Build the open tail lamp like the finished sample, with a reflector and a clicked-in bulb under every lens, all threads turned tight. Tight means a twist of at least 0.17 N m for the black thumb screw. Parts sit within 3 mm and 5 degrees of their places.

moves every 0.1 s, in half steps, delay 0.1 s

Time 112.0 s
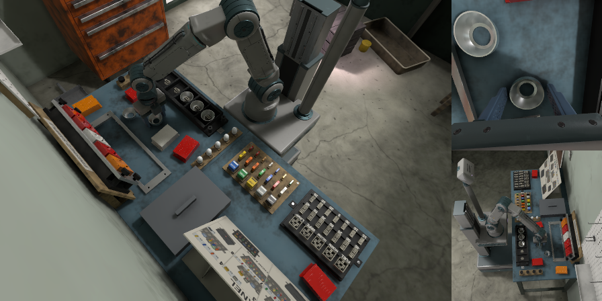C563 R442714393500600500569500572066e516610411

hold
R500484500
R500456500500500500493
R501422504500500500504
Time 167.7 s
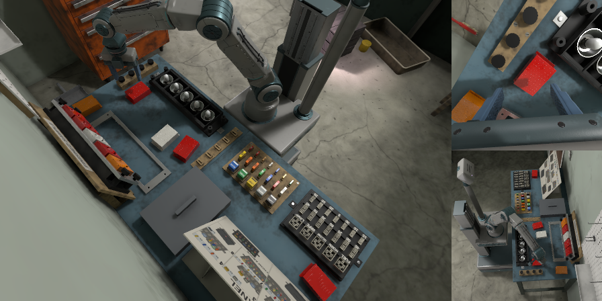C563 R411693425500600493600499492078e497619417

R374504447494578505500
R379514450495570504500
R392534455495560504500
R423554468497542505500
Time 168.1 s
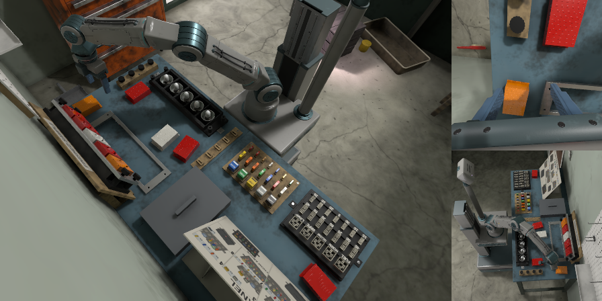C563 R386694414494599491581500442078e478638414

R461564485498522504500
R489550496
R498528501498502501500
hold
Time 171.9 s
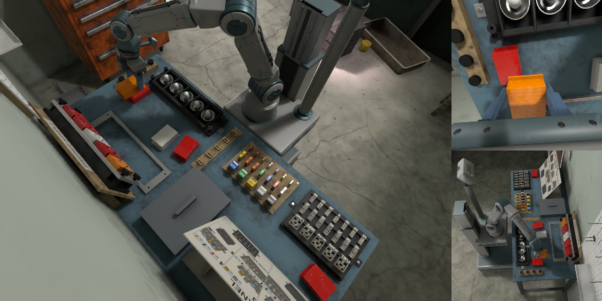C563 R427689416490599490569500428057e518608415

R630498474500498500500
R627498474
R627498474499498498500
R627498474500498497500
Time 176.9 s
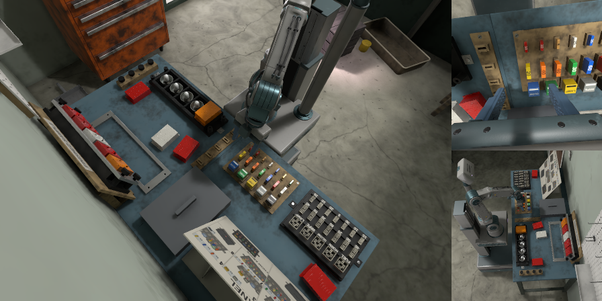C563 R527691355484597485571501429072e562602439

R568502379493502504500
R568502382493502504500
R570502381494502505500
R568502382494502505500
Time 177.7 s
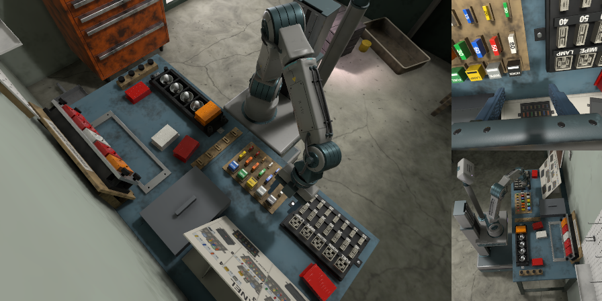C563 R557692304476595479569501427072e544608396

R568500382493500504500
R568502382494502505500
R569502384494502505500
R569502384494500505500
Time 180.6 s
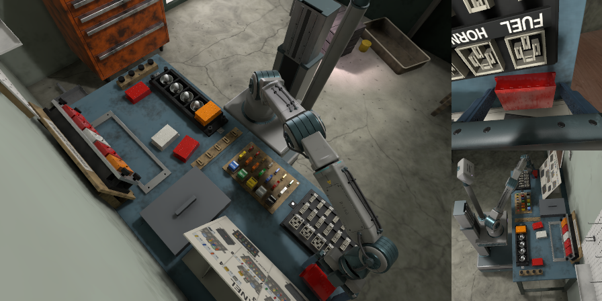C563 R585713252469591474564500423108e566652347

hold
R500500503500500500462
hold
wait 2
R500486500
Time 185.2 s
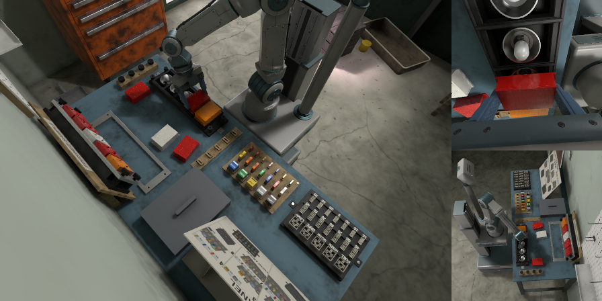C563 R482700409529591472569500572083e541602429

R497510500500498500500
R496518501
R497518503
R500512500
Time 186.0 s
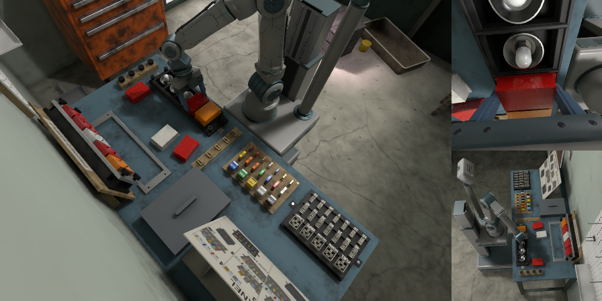C563 R482704409529591472569500573083e538602427

R501502502
hold
R503502503
hold
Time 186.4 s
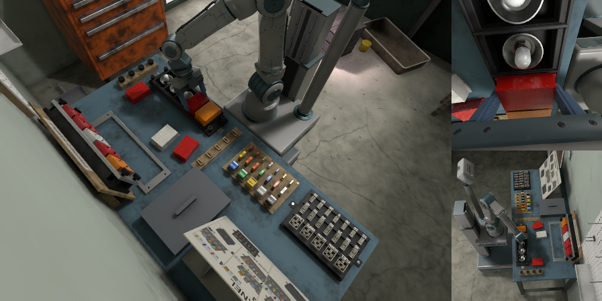C563 R482704409529591471569501572083e538602427

hold
R500500500500500500500
hold
hold
hold
R500500500500500500525
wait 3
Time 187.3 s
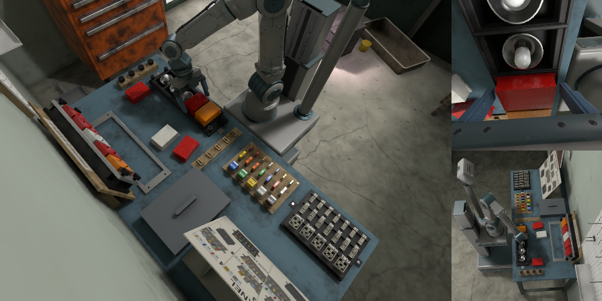C563 R482704409529591471569501572107e538602428

R500490500502500499500
R501464502
R491442489504498502500
R469438461509496511500
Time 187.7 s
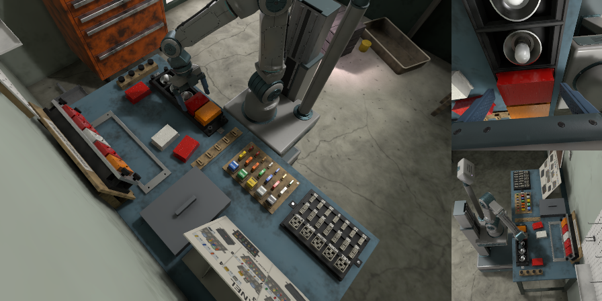C563 R482700409529591472569500572108e540602428

R445454429517494517500
R428478409521494522500
R420496400522492523500
R418506397522492526500
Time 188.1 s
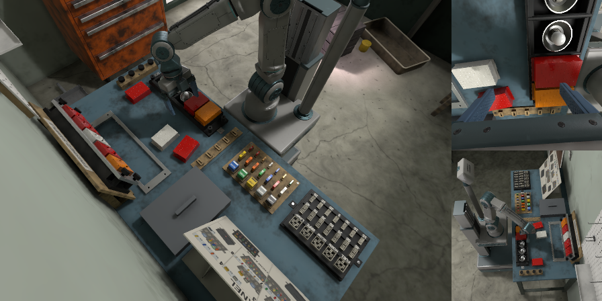C563 R470692394519597484566500575108e540602426

R422516401520494527500
R435536416518494524500
R451556439513496518500
R473568468
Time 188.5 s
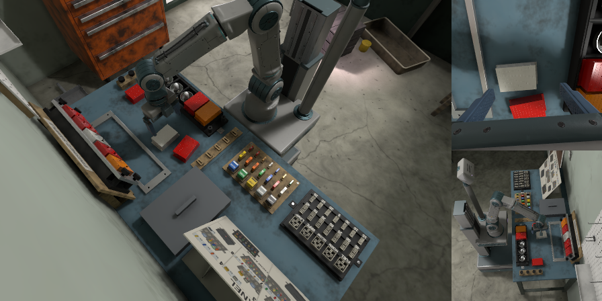C563 R456696375503600499562499578108e530605413

R491560492
R500536503
hold
hold
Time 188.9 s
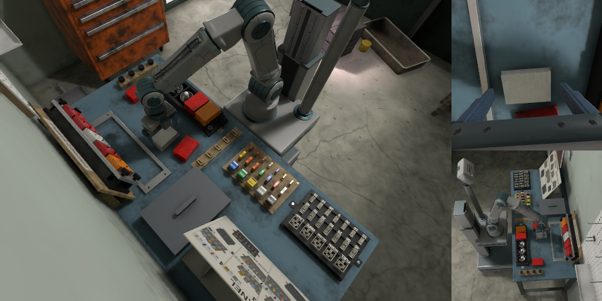C563 R454706373500600500562500578108e524608407

hold
hold
R500514500
R500528500
R500530500
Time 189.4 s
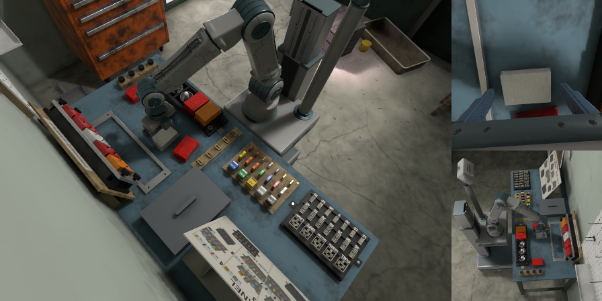C563 R454708373500600500562500578108e524608407

R500520500
R500512500
R500510500
hold
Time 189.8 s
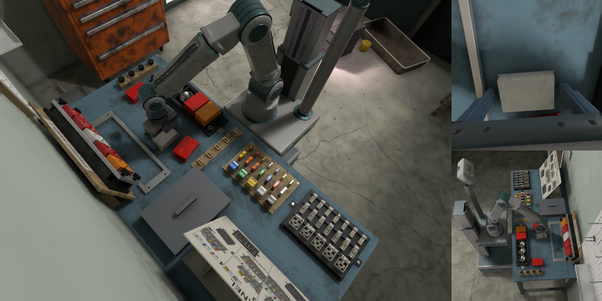C563 R454712373500600500562500578108e523609406

hold
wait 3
R500500500500502500462
hold
hold
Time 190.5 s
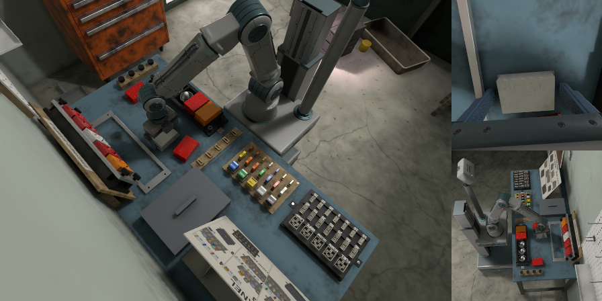C563 R454712373500600500563500578097e522609405

hold
R500484500
R500456500
R501422502
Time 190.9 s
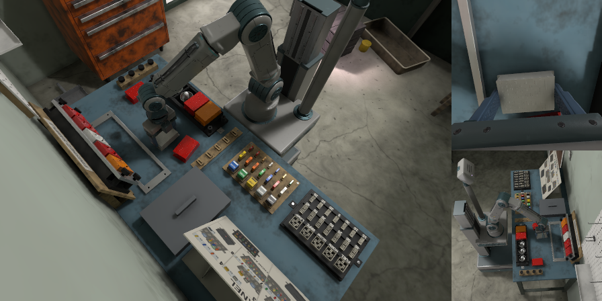C563 R454710373500600500563500578083e523609406

R500394503
R509396526
R523424567502502499500
R537462605502506499500
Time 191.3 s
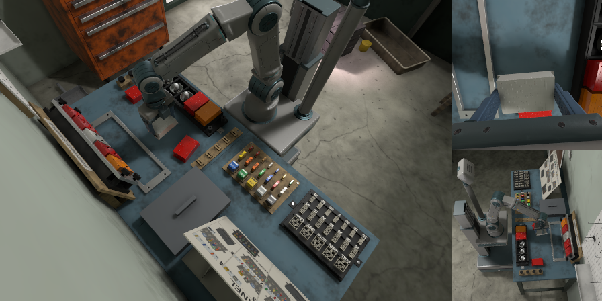C563 R455691376500600500563500578083e529605412

R542486621500508500500
R544498623500506500500
R544502623502506499500
R541514617502506499500
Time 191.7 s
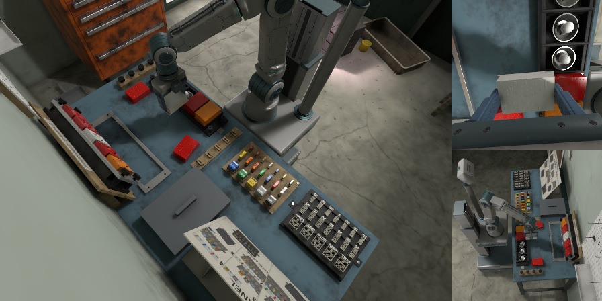C563 R463688400500600500566501575083e541602426

R539530605502506499500
R529548578
R514560538
R503552510
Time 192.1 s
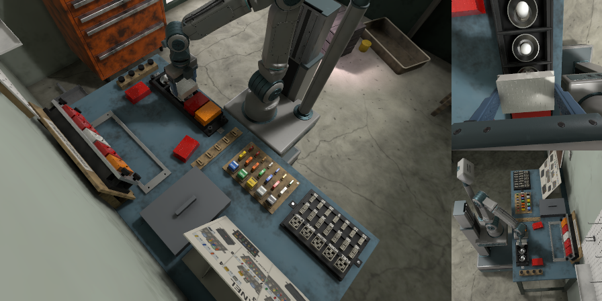C563 R470695420500600500569500572083e550601434

R500526500
R500506500
hold
hold
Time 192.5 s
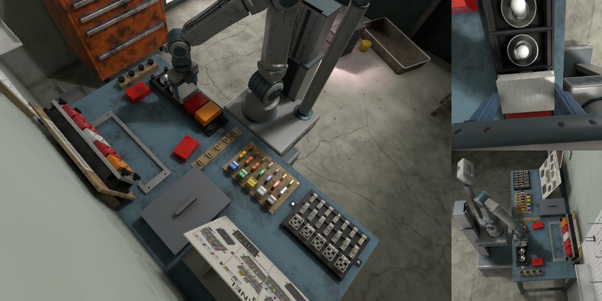C563 R470700420500600500569500572083e547601433

hold
R500508500
R499516498500502500500
R499516498
R500512500
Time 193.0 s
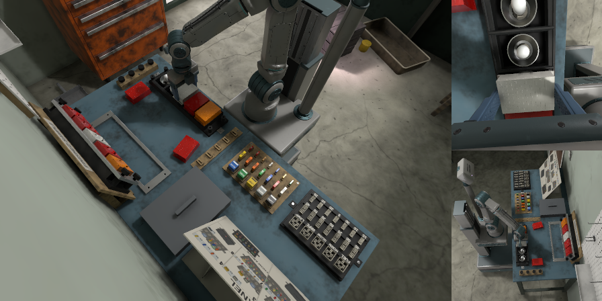C563 R470701420500600500569500572083e546601432

hold
R500504500
R500502500
hold
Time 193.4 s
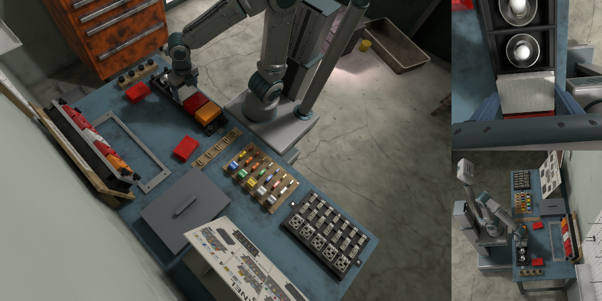C563 R470704420500600500570499572083e546601431

hold
R501500502
hold
R501500502
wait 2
R501500502500500500525
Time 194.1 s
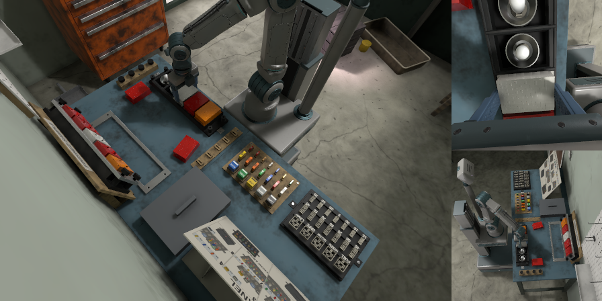C563 R470704420500600500570500572083e546601432

hold
hold
hold
R500486500
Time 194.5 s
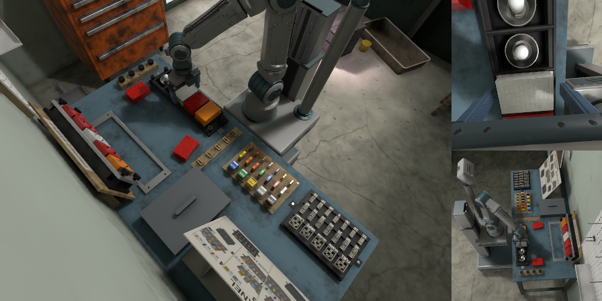C563 R471704420500600500570500572108e546601432

R499458498
R501440476500498500500
R504442439500494500500
R507460403500490500500
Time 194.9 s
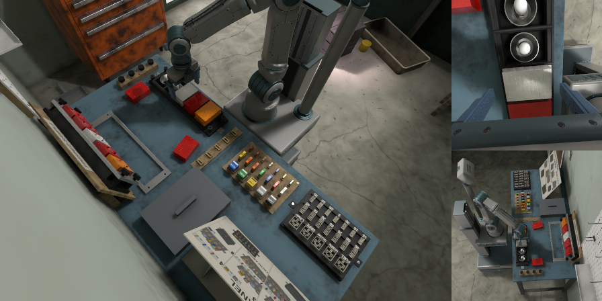C563 R471695417500600500569500572108e549601434

R510482382500488500500
R511496373500486500500
R511502370500486500500
R509502372499486498500
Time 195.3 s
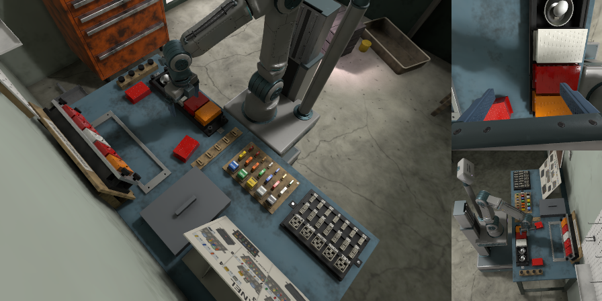C563 R472692396500600501563500578108e547601430

R511504373497486500500
R510518382498488501500
R510540400498490501500
R506558432499492498500
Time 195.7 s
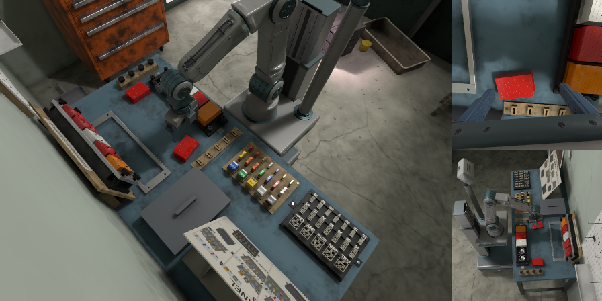C563 R475694368500600501555500584108e540602420

R501564467
R499552493
R501528502
R500506503
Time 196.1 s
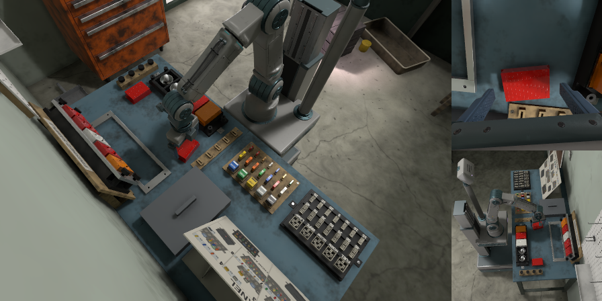C563 R476705361500600500553500585108e534604412

hold
hold
hold
R497516500
R497530500501498502500
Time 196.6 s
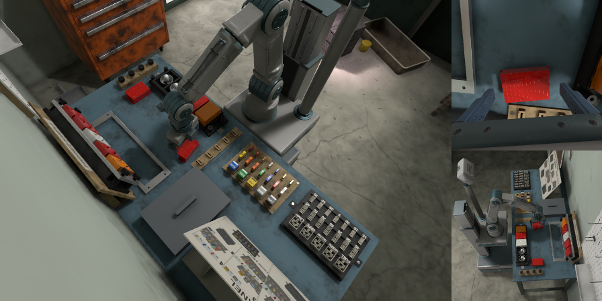C563 R476706362500600500553500585108e534604412

R497532500
R500522500
R498514501
R500510500
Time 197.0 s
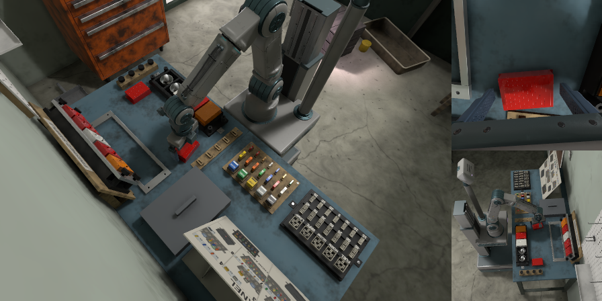C563 R475711362500600500552500585108e532605410

hold
R500502500
hold
hold
hold
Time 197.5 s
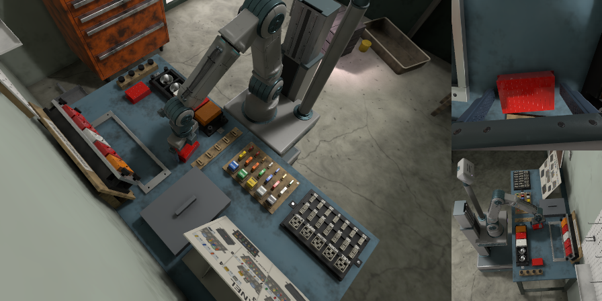C563 R475712362500600500552500585108e531605409

R500498500500500500462
hold
R500500500
hold
R500486500
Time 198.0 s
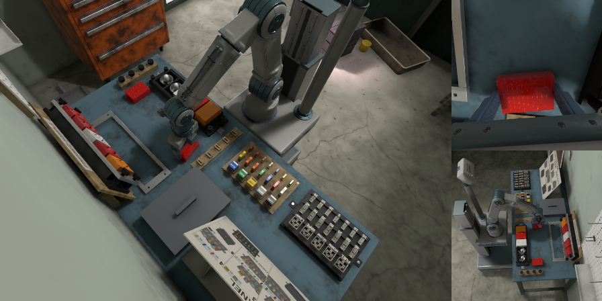C563 R475712362500600500552500585083e532605409

R500460500
R500426500
R500400500
R495398522500502500500
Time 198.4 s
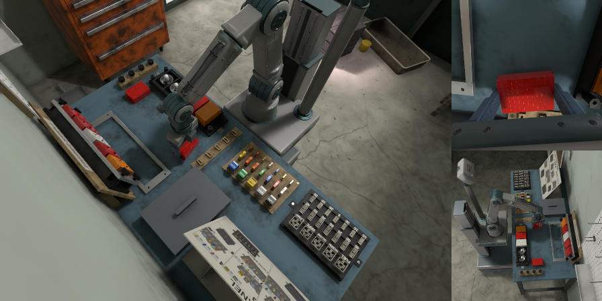C563 R475705362500600500552500585083e534604412

R485420560500504500500
R476452596499508498500
R473480614499510498500
R473496620502510499500
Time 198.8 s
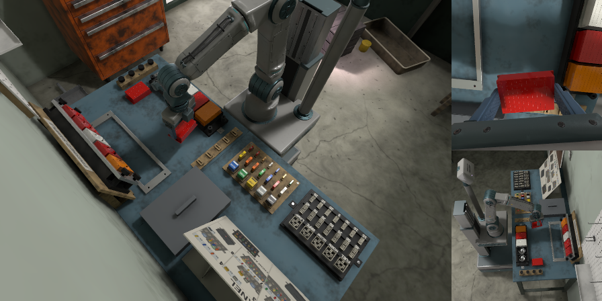C563 R473689369499600500553501585083e540602421

R473502623503512500500
R473502623500512500500
R473502623500512500500
R471502621500512500500
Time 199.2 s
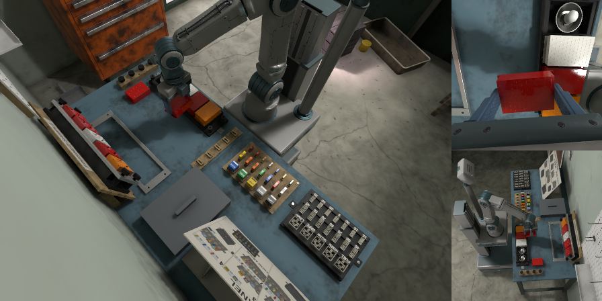C563 R467688397500600499561500579083e544601428

R471504621503512500500
R473514614501510502500
R477530600500508500500
R484548571500506500500
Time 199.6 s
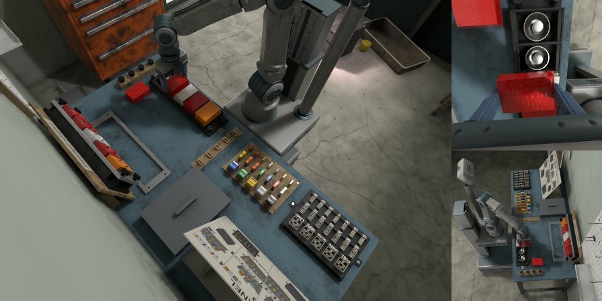C563 R461689421500600499567501574083e544601430

R491558536
R498548510
R500524500
hold
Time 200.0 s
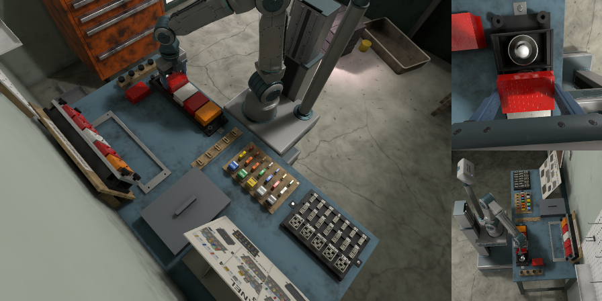C563 R459699431500600500569500572083e538602428

R502500499
hold
hold
hold
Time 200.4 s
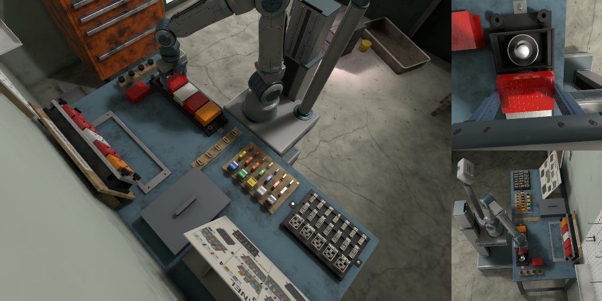C563 R459700431500600500569501572083e538602428

R499508498
R499516498
R499518498
R500512500
R500506500
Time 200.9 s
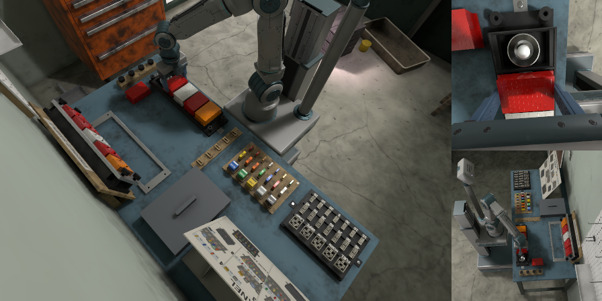C563 R459703431500600500569500572083e536602427

R500504500
hold
hold
R501500502
R503500503500502500500
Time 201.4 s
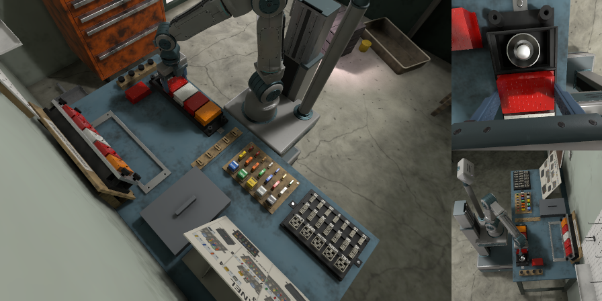C563 R459704431500600500569500572083e536602427

hold
hold
R501502502500500500525
hold
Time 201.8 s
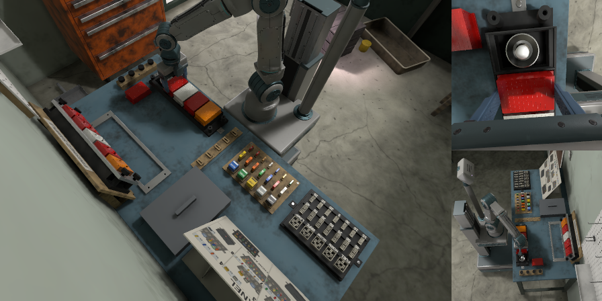C563 R459704431499600500569500572083e536602427

R500500500
hold
R500494500
R500474500
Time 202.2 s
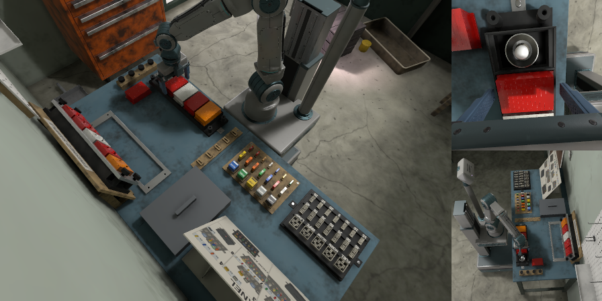C563 R459704431500600500569500572108e536602427

R492450499
R459446495
R421462491502498499500e439512462
R390488488
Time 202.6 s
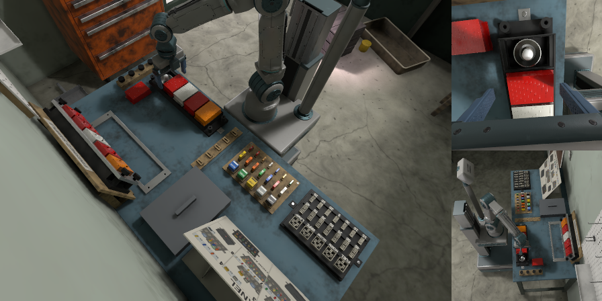C563 R454695431499600500569501572108e537602428

R381508486500496500500
R383518489
R390520491500498500500
R409516491
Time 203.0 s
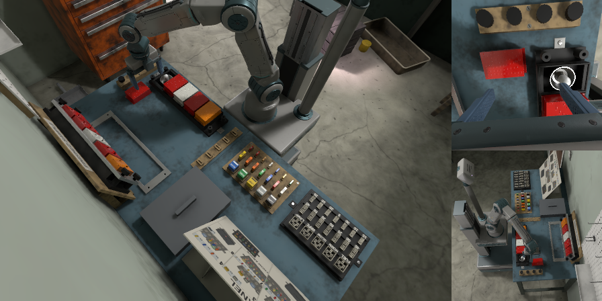C563 R433695428500600500568500573108e516608417

R428512493
R461506497
R486502499
hold
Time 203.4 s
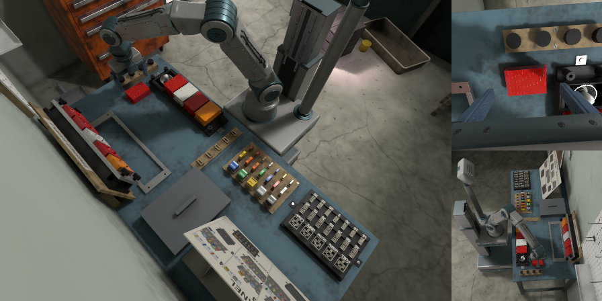C563 R418698426501600500568499574108e502616414

hold
hold
R502534499
R502564496
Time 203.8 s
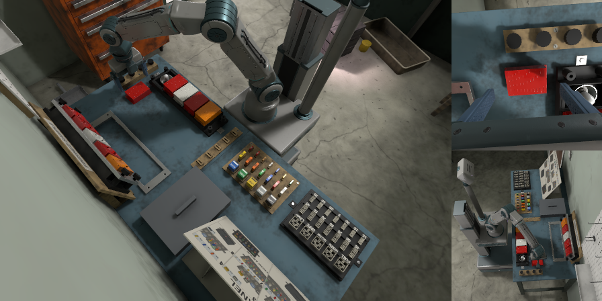C563 R418698426500600500568500574108e502616414

R500568497
R500546500
R501528502
R502520499
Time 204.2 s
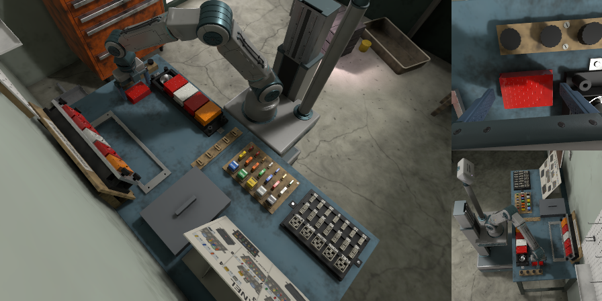C563 R418710426500600500568500574108e499618413

R500510500
hold
hold
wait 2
R500498500500500500462
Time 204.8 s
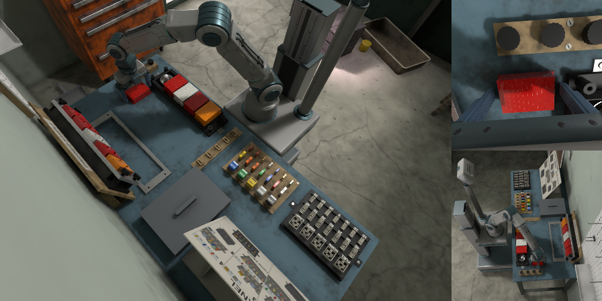C563 R418712426500600500568500574108e498619413

hold
hold
R500500500
R500486500
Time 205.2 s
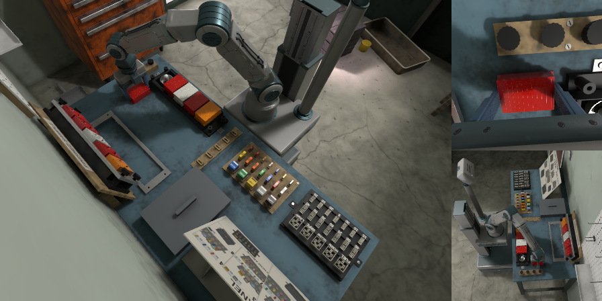C563 R418712426500600500568500574083e498619413

R500460500e513492497
R500426500e521486500
R500402500e526482506
R520400512e540474516
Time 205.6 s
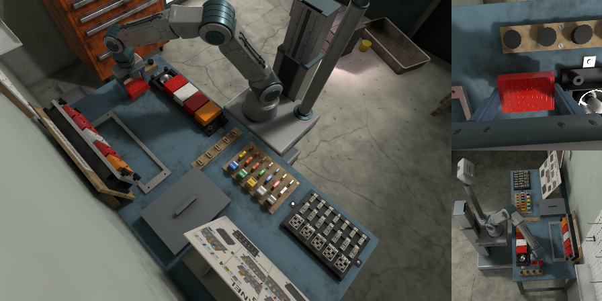C563 R418704426500600500568500574083e501617413

R554422530500502500500
R587454547
R603482557499502498500
R602510555
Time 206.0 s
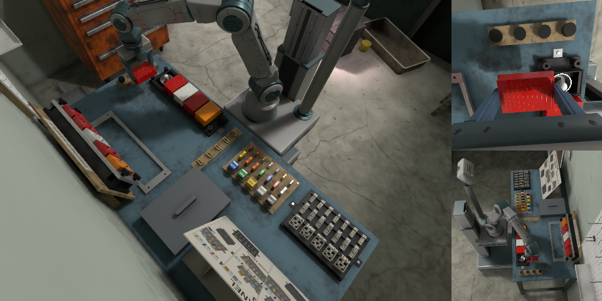C563 R431688433499600500568500573083e513610418

R591534549
R565550534500502500500
R533558517
R510548505
